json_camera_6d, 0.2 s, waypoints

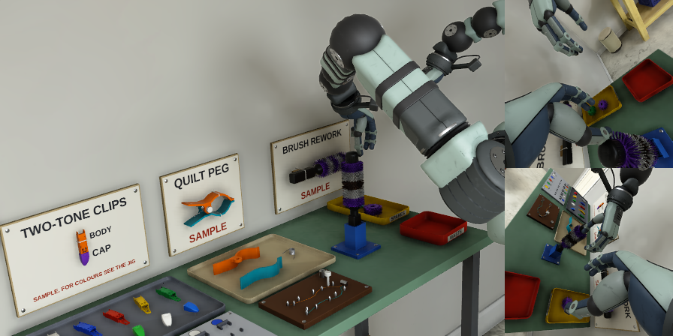R 390 -117 1534, 7 95 29, -98 12 -17, 58, tips 12 4 105, 20 74 106, 5 74 106, -9 34 56. L 251 -45 1489, 8 95 29, -55 28 -79, 43, tips 18 -11 104, 20 -67 105, 6 -67 106, -8 -34 56. Base. Camera 641, -8 -95 -29
{"right": {"position": [0.390, -0.117, 1.534], "rotation": [0.200, 0.276, -0.940, -0.977, 0.123, -0.171], "gripper": 0.058, "thumb": [0.012, 0.004, 0.105], "index": [0.020, 0.074, 0.106], "middle": [0.005, 0.074, 0.106], "ring": [-0.009, 0.034, 0.056]}, "left": {"position": [0.251, -0.045, 1.489], "rotation": [0.834, 0.097, -0.544, -0.546, 0.284, -0.788], "gripper": 0.043, "thumb": [0.018, -0.011, 0.104], "index": [0.020, -0.067, 0.105], "middle": [0.006, -0.067, 0.106], "ring": [-0.008, -0.034, 0.056]}, "base": [0.000, 0.000, 0.000]}

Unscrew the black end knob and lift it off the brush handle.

{"right": {"position": [0.389, -0.117, 1.534], "rotation": [0.200, 0.276, -0.940, -0.977, 0.126, -0.171], "gripper": 0.058, "thumb": [0.012, 0.003, 0.105], "index": [0.020, 0.074, 0.106], "middle": [0.005, 0.074, 0.106], "ring": [-0.009, 0.034, 0.056]}, "left": {"position": [0.231, -0.044, 1.493], "rotation": [0.834, 0.097, -0.543, -0.546, 0.286, -0.788], "gripper": 0.042, "thumb": [0.014, -0.013, 0.104], "index": [0.020, -0.068, 0.105], "middle": [0.005, -0.068, 0.106], "ring": [-0.008, -0.034, 0.056]}, "base": [0.000, 0.000, 0.000]}
